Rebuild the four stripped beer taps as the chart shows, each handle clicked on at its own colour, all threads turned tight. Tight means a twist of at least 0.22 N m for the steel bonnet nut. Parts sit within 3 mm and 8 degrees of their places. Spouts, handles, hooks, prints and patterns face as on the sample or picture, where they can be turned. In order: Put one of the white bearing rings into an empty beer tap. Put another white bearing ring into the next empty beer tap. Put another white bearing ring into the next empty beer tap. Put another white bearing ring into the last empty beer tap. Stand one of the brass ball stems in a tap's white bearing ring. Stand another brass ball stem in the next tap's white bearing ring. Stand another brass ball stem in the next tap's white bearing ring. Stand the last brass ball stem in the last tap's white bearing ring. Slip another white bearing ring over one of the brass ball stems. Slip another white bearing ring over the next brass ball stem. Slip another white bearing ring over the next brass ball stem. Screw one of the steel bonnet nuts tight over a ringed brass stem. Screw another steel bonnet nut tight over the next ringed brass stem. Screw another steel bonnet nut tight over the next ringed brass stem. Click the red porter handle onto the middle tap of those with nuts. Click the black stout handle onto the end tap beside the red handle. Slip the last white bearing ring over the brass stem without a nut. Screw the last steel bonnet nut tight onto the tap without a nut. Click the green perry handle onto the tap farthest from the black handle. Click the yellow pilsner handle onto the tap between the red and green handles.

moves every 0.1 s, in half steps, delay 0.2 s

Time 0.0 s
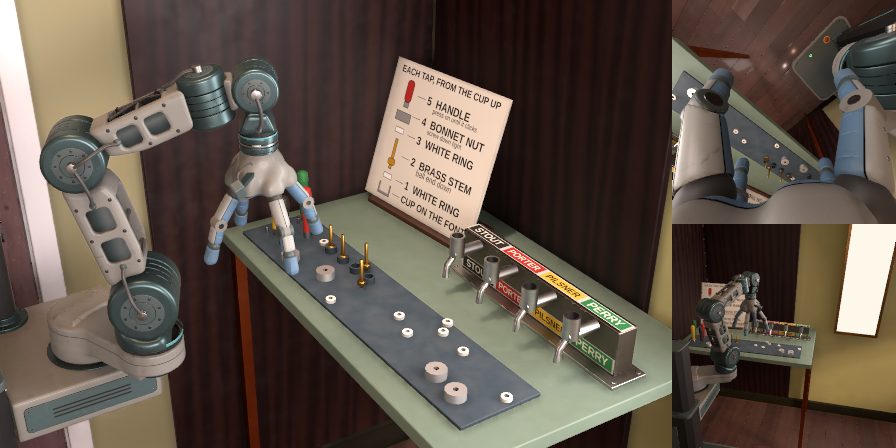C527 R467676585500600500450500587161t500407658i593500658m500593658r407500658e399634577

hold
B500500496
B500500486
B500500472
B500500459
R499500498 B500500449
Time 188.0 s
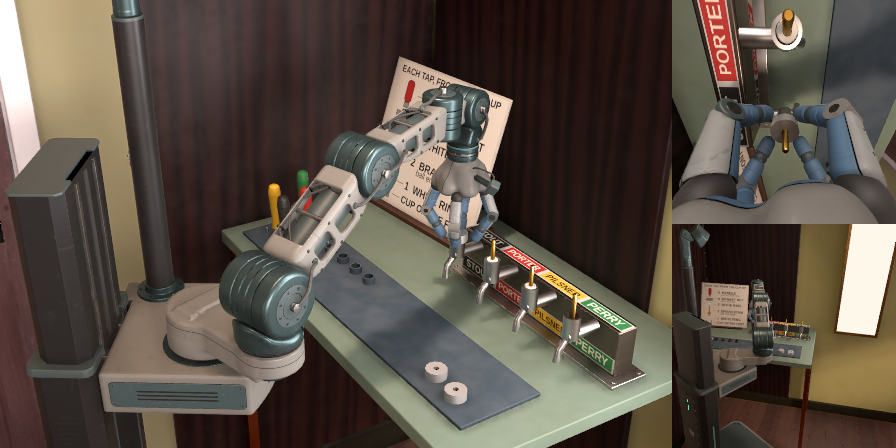C527 R554713658500600500400500506045t500468658i531500657m500532657r468500657e506654604

R502502499500392500500
R500500500500394500500
R500500500500418500500
R500502500501460502500e524496501
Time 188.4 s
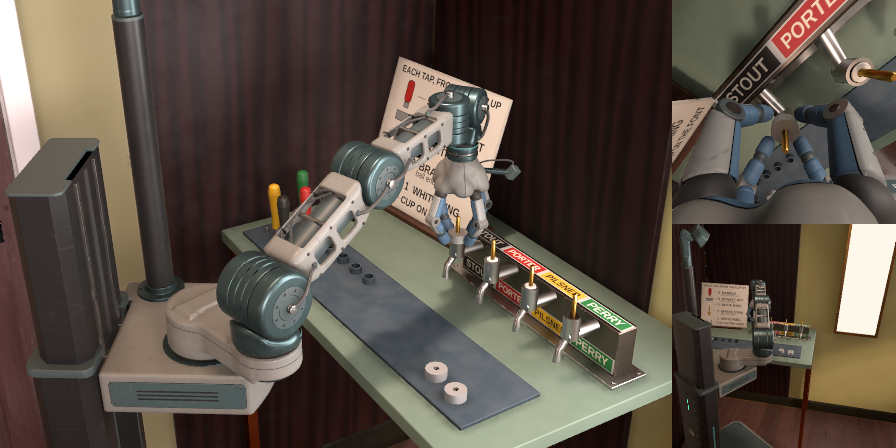C527 R554713658500600500428500431045t500468658i531500657m500532657r468500657e510658604

hold
hold
R499498498500502500500
hold
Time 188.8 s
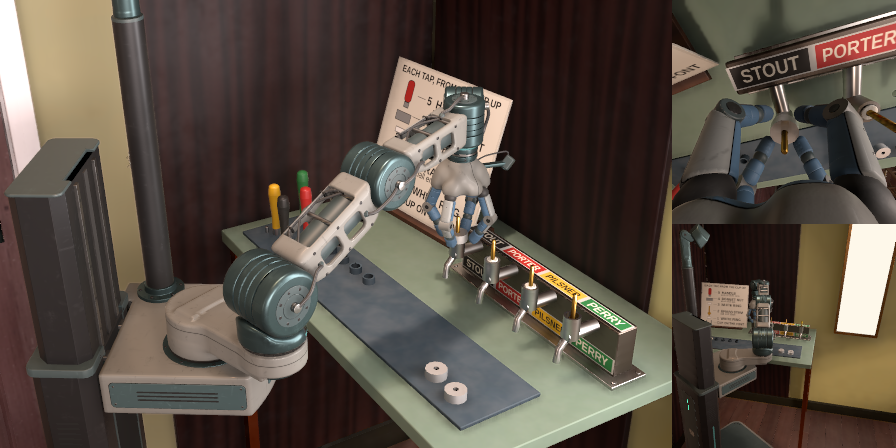C527 R554714658500600500450500413045t500468658i531500657m500532657r468500657e513657604

hold
Rt500505500i496500500m500495500r504500500
hold
Rt500505500m500495500
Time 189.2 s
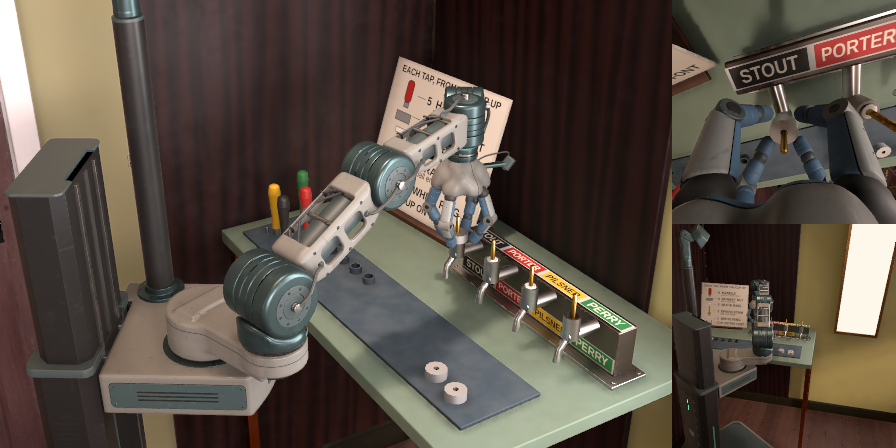C527 R554713658500600500450500414045t500468658i531500657m500532657r468500657e513657604

Rt500505500i496500500m500495500r504500500
Rt500502500i496500501m500500499r499500501
Rt500500499i499500500m500500499r499500500
Rt500505498i495500498m500492497r506500498
Rt500509496i489500495m500485495r513500495
Ri489500495
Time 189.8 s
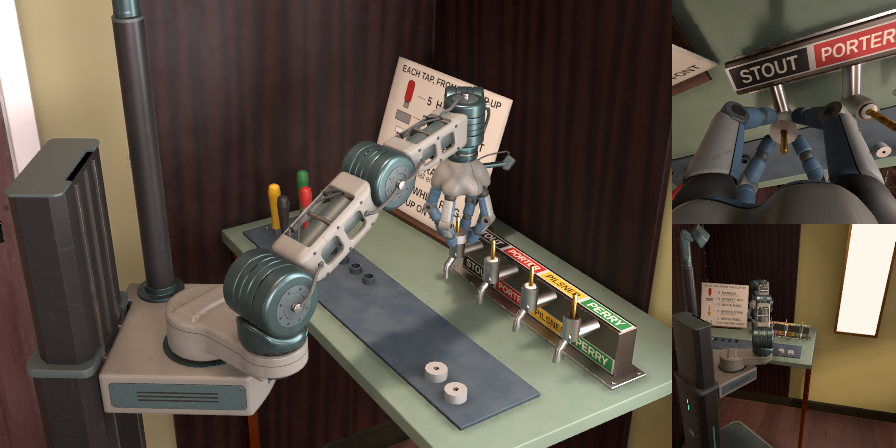C527 R554713658500600500450500414035t500474657i527500657m500528657r472500657e513657604

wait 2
Re507498502
R500498500500524500500t500508497i489500495m500486494r512500495
R500500500500568500500
R498500501500598500500t500509497i488500495m500485494r513500495
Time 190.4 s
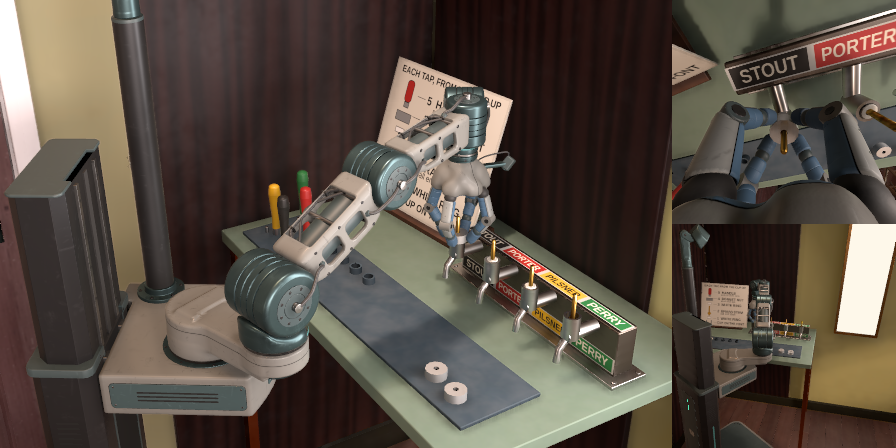C527 R554714658500600500444500417034t500474657i526500657m500527658r473500657e514657604

R498498501500608500500t500510496i486500494m500483493r515500494
R498500501500608500500t500511495i485500493m500482492r516500493
R498500501502608499500
R500498503499608498500
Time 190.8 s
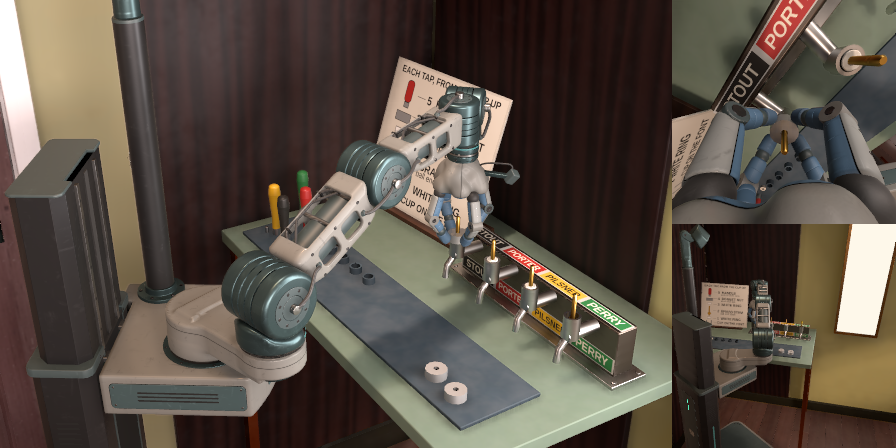C527 R554714658499600500404499470034t500475657i526500657m500527657r473500657e511657603

R500498503499608498500t500510496
R500498503500608500500
R500498503502608499500
R500498503500608500500
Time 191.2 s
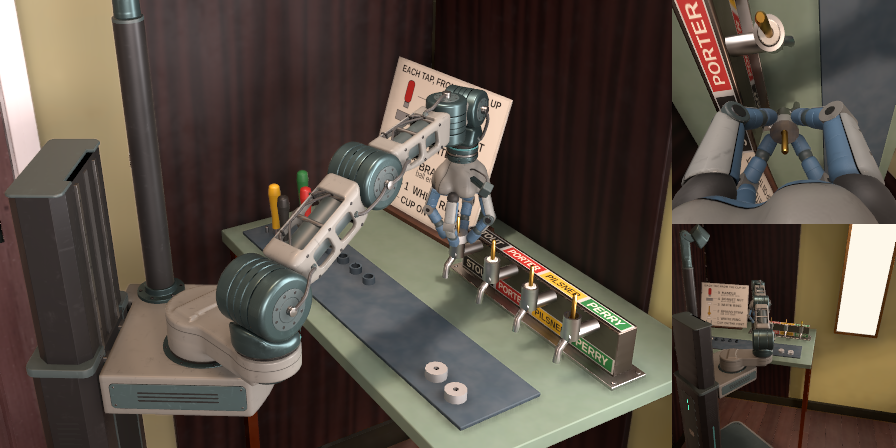C527 R554714658500600500419500558034t500475657i526500657m500527657r473500657e507656604

R500498503500608500500
R501500502500608500500
R501500502500608500500
R503498503499608498500e507474489
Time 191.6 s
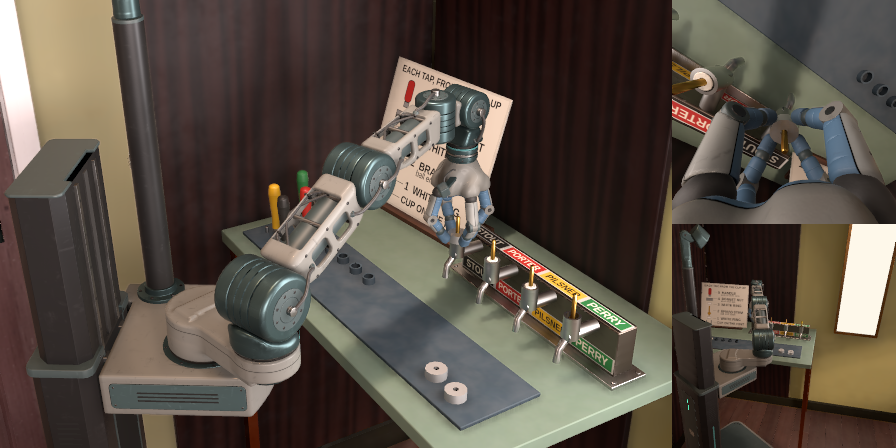C527 R554714658500600500477500597034t500474657i526500657m500527657r473500657e505658606

R503498503499606498500
R501498502502614499500
R501498502502612499500
R501500502500608500500
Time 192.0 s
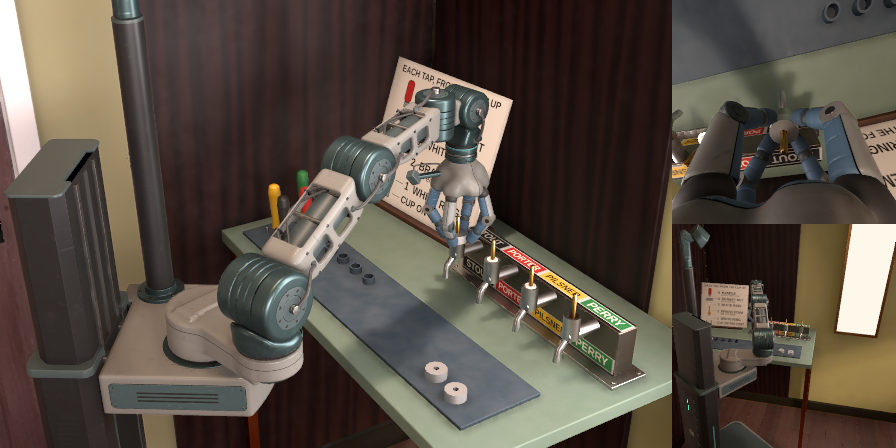C527 R554714658500600500563500578034t500474657i526500657m500527657r473500657e505657606

R501500502500608500500
R503498500500608500500e504502489
R503498500500608500500
R502498499502612499500
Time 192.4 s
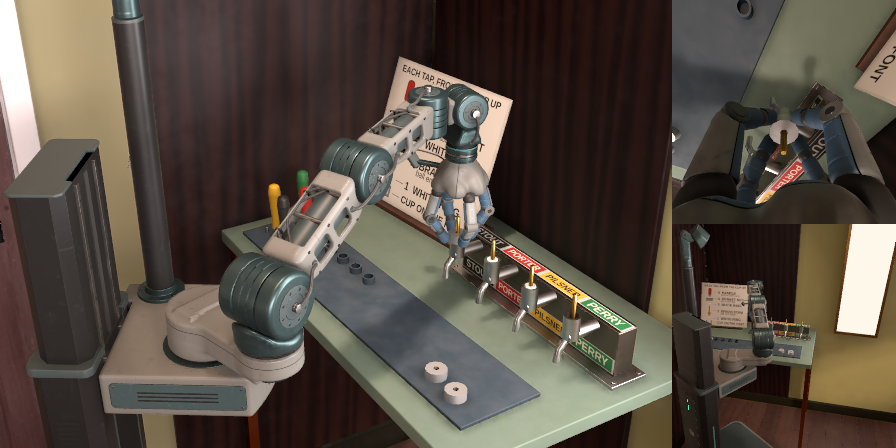C527 R554714658500600500600500509034t500474657i525500656m500527657r473500657e505658608

R503500500500610500500e504500486
R502498499500608500500
R502498499500614500500
R502498499500612500500
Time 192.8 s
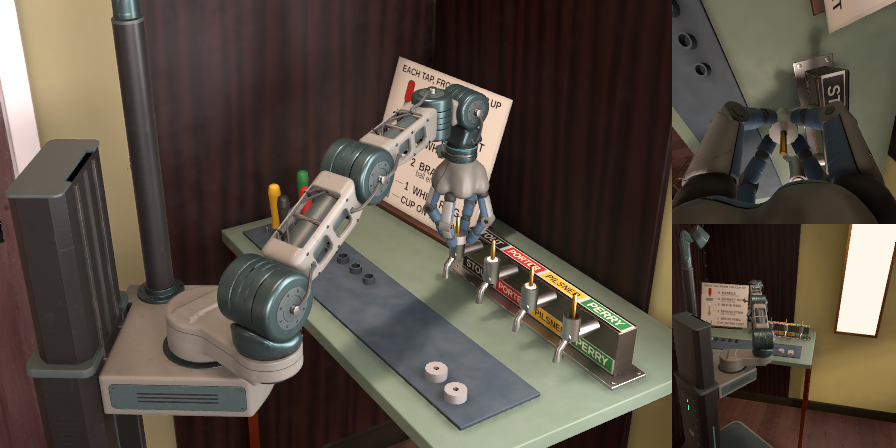C527 R554714658500600500582500443034t500474657i526500657m500527657r473500657e505657607

R500500500502608499500
R500500500502608499500
R500500500499608498500e497496497
R500500500497592500500e503492469
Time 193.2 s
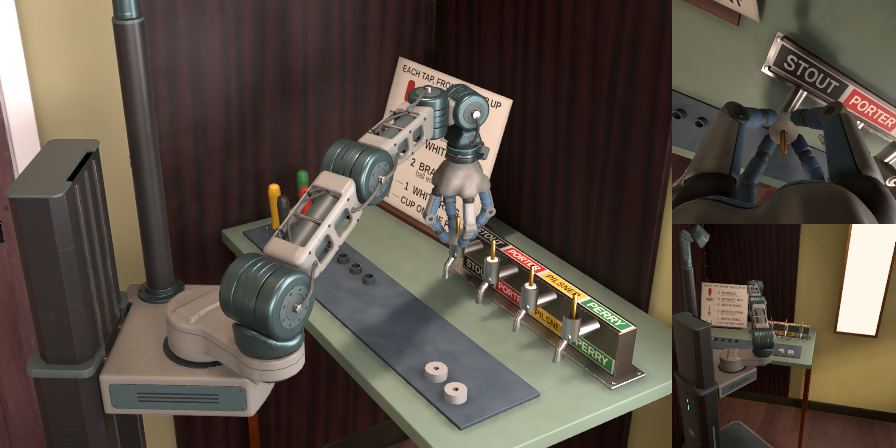C527 R554714658500600501512501401033t500475657i525500656m500526657r473500657e505658609

R500500500500564500500
R500500500500546500500
R501500502500492500500
hold
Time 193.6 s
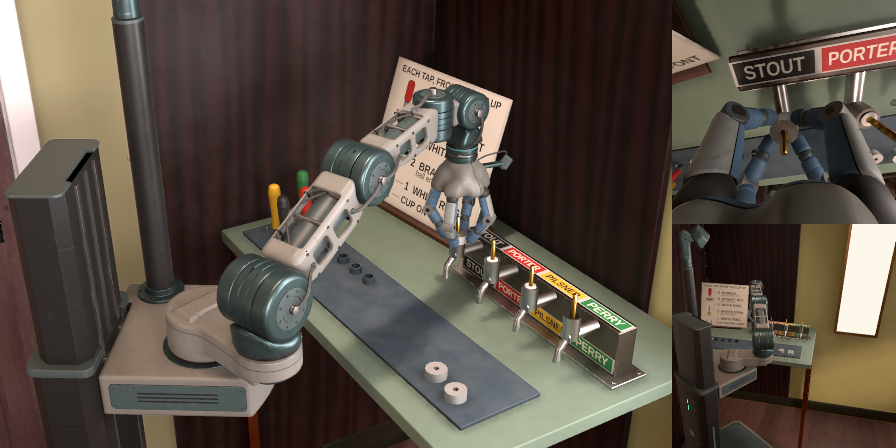C527 R554714658500600500454500411033t500475657i525500656m500526657r473500657e505657607

R500500500
hold
hold
R500500500500536500500
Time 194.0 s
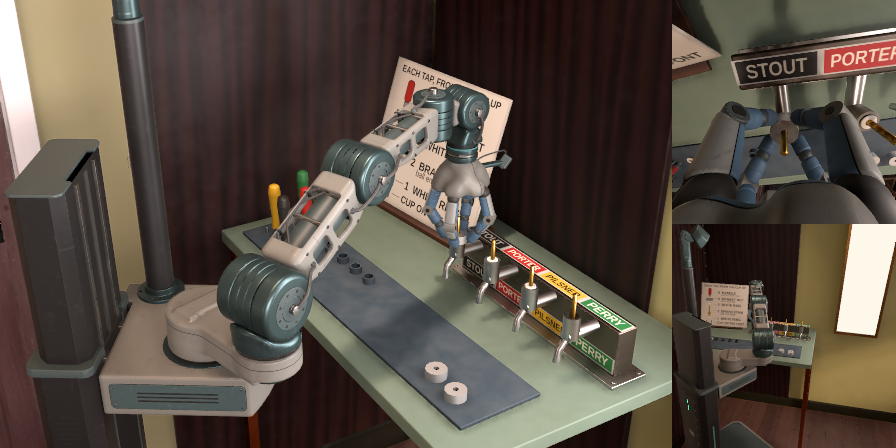C527 R554714658500600500461500408033t500475657i525500656m500527657r473500657e505657607

R500500500500568500500e496498521
R500500500500552500500
hold
hold
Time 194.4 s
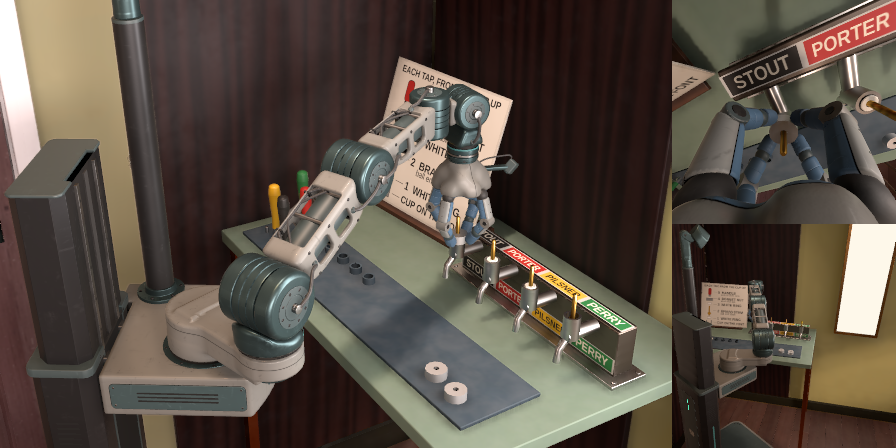C527 R554714658500600500436500423033t500475657i525500656m500527657r473500657e505658608

Rt500507497i489500495m500486494r511500495
Rt500502499i496500498m500495498r504500498
Rt500499500i501500500m500501500r499500500
R500496500500500500500t500497500i503500500m500503500r497500500
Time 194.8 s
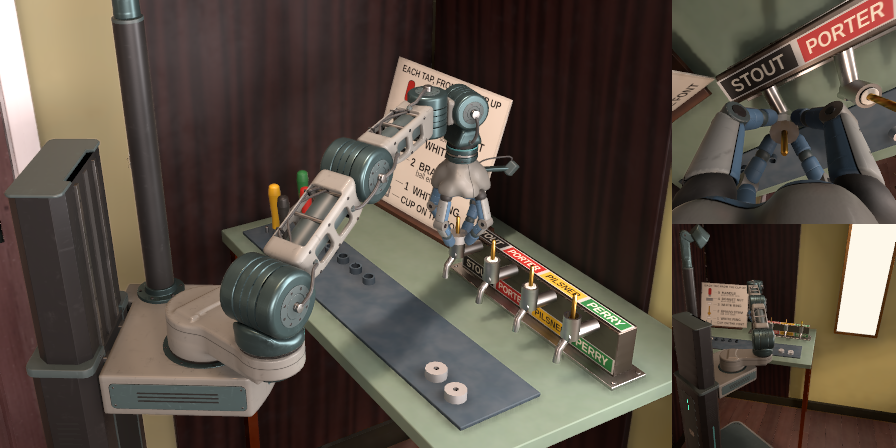C527 R554714658500600500434500425034t500475657i526500656m500527657r473500657e504657609

R500486500500486500500t500495500i505500500m500505500r495500500
R500470500500470500500t500492500i508500500m500507499r493500500
R498448501500446500500i506500501m500505500
R499432498500428500500r497500500
R498434488500416500500
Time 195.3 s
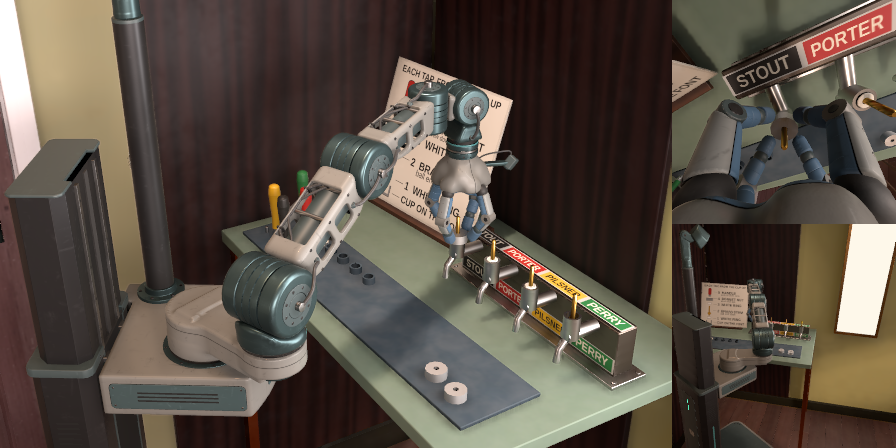C527 R554709658500600500447500415046t500468657i532500657m500533657r467500657e505651608

R495444475500410500500
R491462454500416500500
R486480434500422500500e475466440
R479494414498420501500e468472428
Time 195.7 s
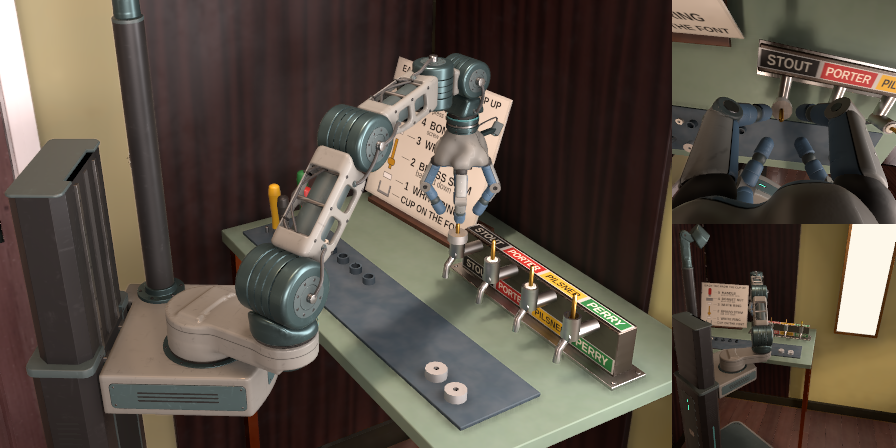C527 R553696655501600500508500400051t500465657i535500657m500535657r466500657e502638601

R478502402498416501500e460474425
R475510396498410501500
R477516395501404502500
R477522395501400502500
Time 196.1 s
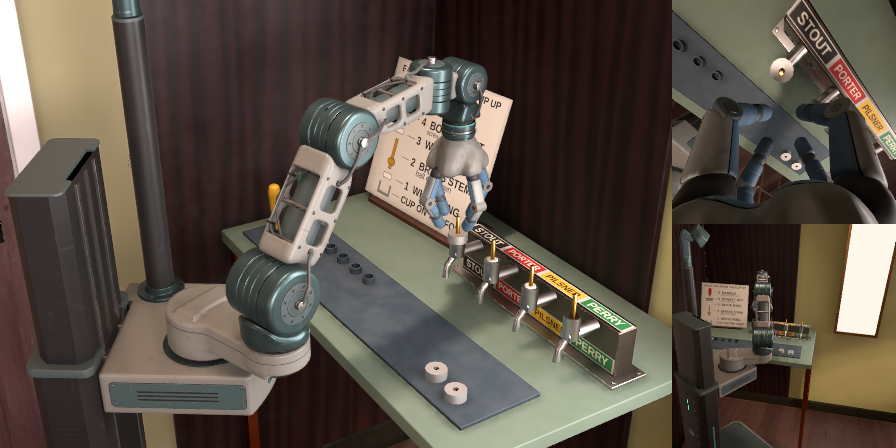C527 R550696638501600500557499418051t500465657i535500657m500535657r466500657e496633589

R475528396498398501500
R476534401498398501500
R478538402498398501500
R479546404500402500500
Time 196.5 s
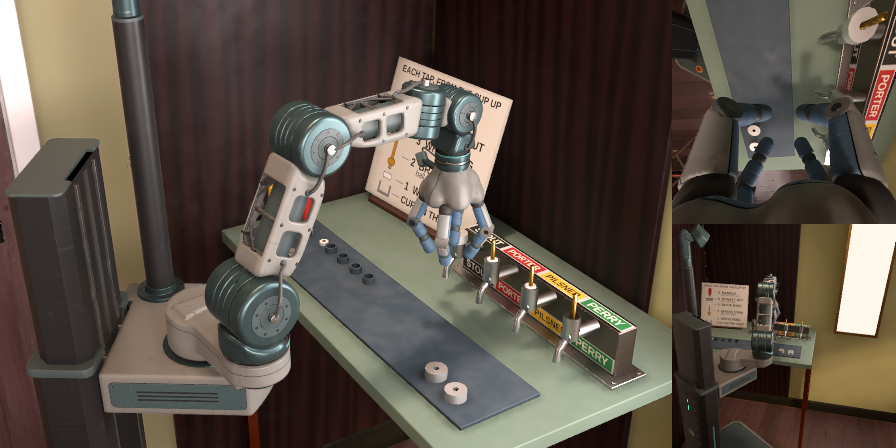C527 R544701613500600500599500488051t500465657i535500657m500535657r466500657e483628571

R478554410500406500500
R483564421497412500500
R486570434497422500500e489508483
R489568455500440500500e500516490
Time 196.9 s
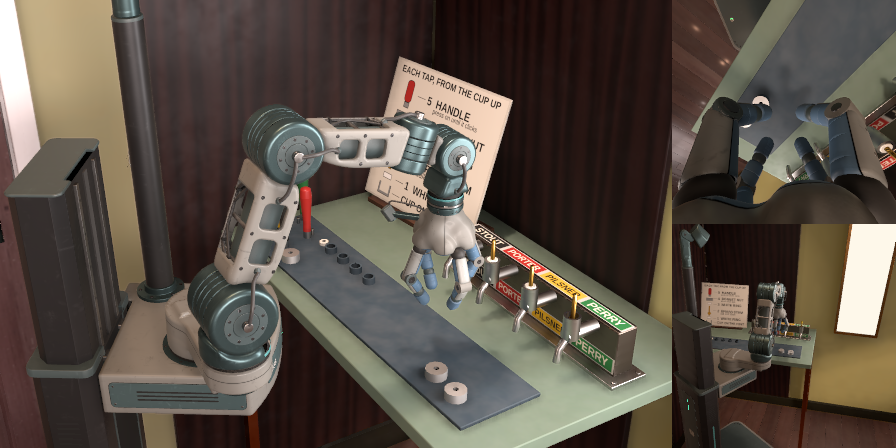C527 R539712592500600501582499557051t500465657i535500657m500535657r466500657e476626563

R494558474500458500500
R497544490499478498500
R500530497
R500514500
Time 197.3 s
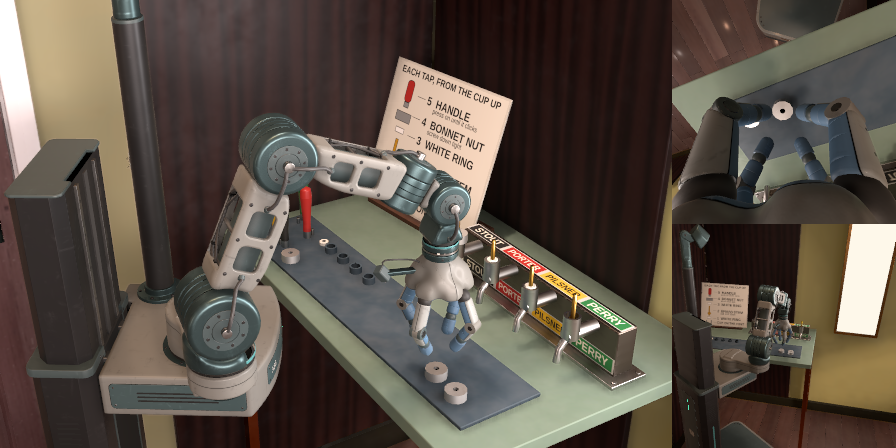C527 R537726584500600500553500585051t500465657i535500657m500535657r466500657e477629562

R500504500500500500500
hold
hold
R500516500
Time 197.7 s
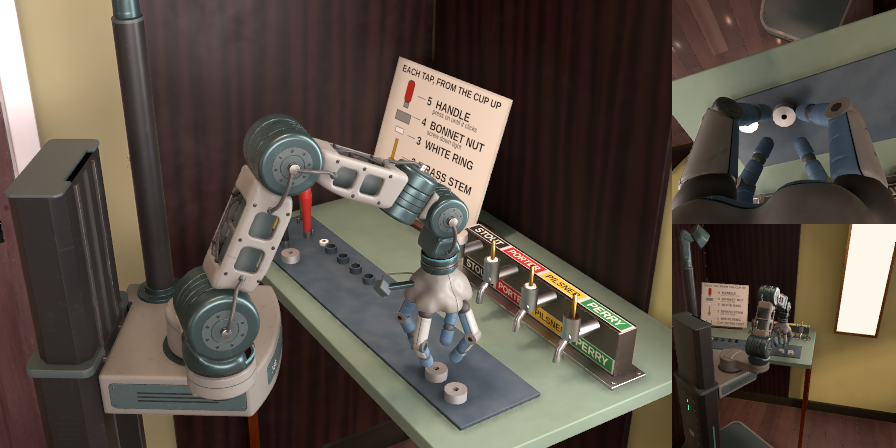C527 R537729584500600500552500585051t500465657i535500657m500535657r466500657e477629562

R500534500
R502538499
R500532500
R500524500
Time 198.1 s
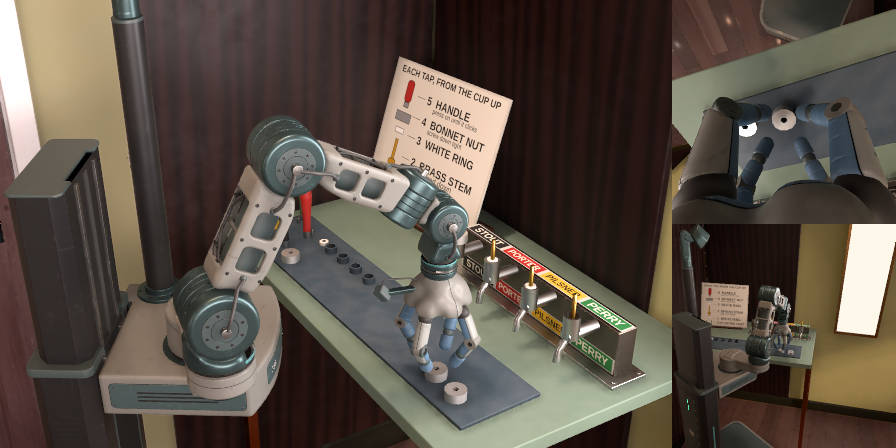C527 R537734584500600500552500585051t500465657i535500657m500535657r466500657e480631563

R500518500
R500512500
R500506500
R500502500
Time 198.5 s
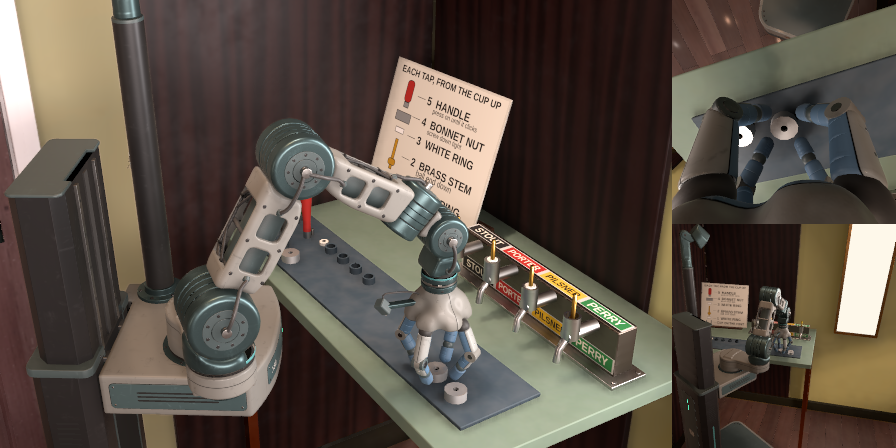C527 R537739584500600500552500585051t500465657i535500657m500535657r466500657e482632564

hold
hold
Rt500511500i489500500m500489500r511500500
R500500500t500502500i496500499m500496499r503500499
Rt500505498i490500497m500490497r509500497
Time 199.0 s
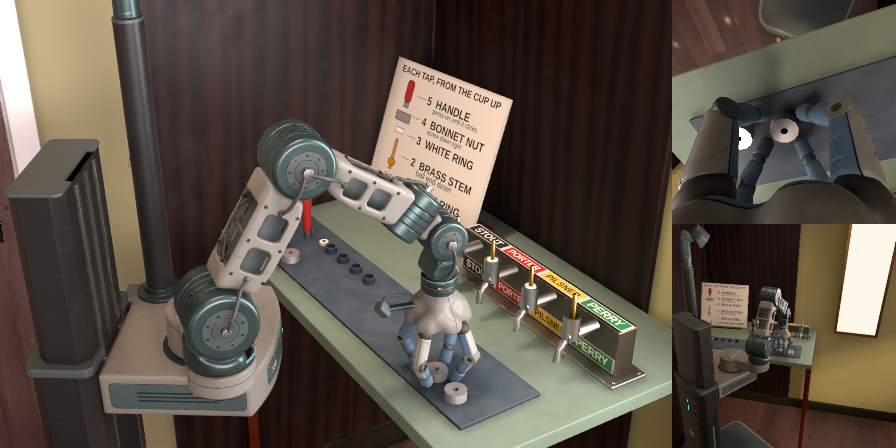C527 R537739584500600500552500585048t500467657i533500658m500534658r467500657e482632564

Rt500504500i495500500m500495500r504500500
Rt500503501i497500501m500497501r502500501
Rt500499501i503500501m500503501r496500501
R500502500t500501499i496500498m500495498r504500498
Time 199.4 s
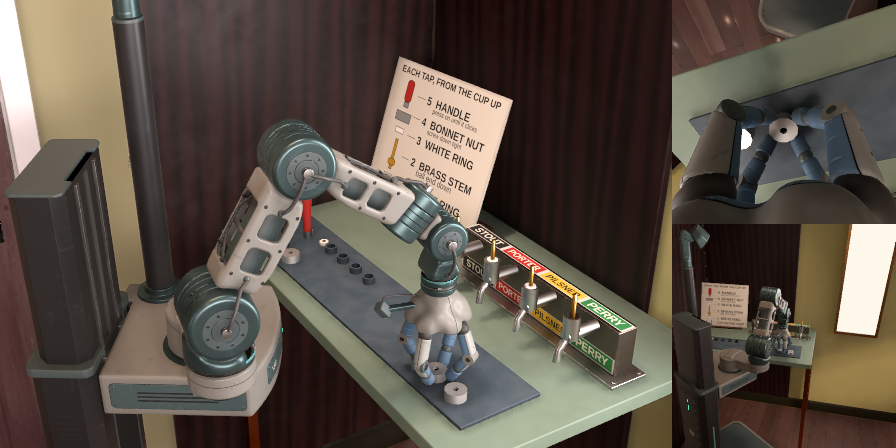C527 R537739584500600500552500585036t500472657i527500657m500527657r472500657e482632564

Rt500505496i489500494m500488494r511500495
Rt500507497i486500494m500486494r513500495
Rt500505498i491500496m500491496r509500497
Rt500505498i490500496m500490496r510500496
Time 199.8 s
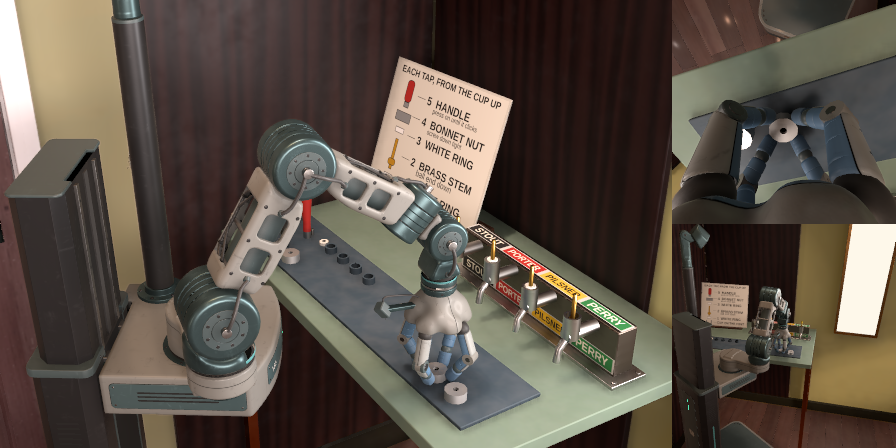C527 R537740584500600500552500585035t500472656i526500656m500526657r473500656e482632564

Rt500507497i488500495m500488495r512500495
Rt500508497i486500494m500487494r513500494
hold
hold
hold
